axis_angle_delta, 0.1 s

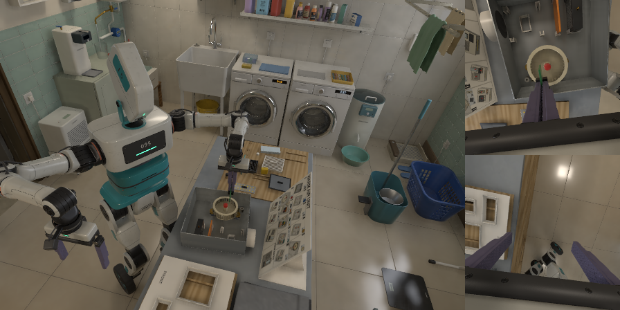R 449 -409 270, 0 -1 -100, -82 -58 0, 128. L 459 232 178, -1 1 -100, -79 -61 0, 3. Base. Camera 1095 -477 1105, -53 58 -61, 70 71 7

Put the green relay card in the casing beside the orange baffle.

right position: 0.0 0.0 0.0; rotation: 0.97 0.21 -0.08 0.1
left position: 2.8 -4.4 -0.3; rotation: -0.58 -0.52 0.63 0.7; gripper: 0.0
base: 0.0 0.0 0.0
